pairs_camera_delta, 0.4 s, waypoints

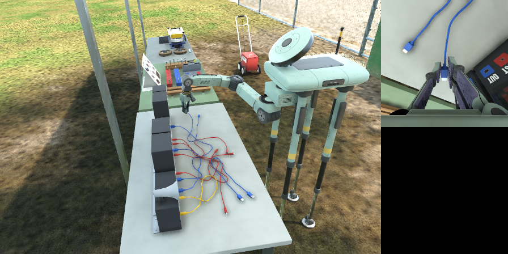R -32 -124 1887, -3 78 62, -74 40 -54, 15. Base. Camera 1808, -7 -84 -53

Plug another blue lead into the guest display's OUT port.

position x=-14 y=+14 z=-17 rotation rx=-1.9 ry=-24.3 rz=-14.8 grip=-15 | base forward=+0 left=+0 turn_left=+0.0
